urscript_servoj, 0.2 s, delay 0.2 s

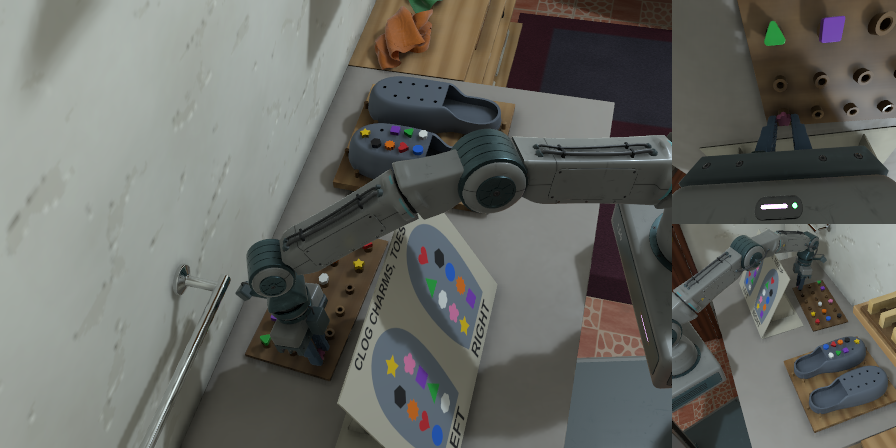R joints -5 71 10 45 -2 76 30, 703 129 36, -23 9 -97, -34 -94 0, 20. Torso joints 593. Base. Camera 564 864 1272, 7 -63 -77, -100 -1 -8
servoj([-0.0934, 1.2426, 0.1707, 0.7867, -0.0370, 1.3334, 0.5302])
rq_move(209)
set_torso([0.593])
set_base([0.000, 0.000, 0.0000])

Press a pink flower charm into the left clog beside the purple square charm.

servoj([-0.0880, 1.2023, 0.1712, 0.8072, -0.0346, 1.3533, 0.5296])
rq_move(218)
set_base([0.000, 0.000, 0.0002])
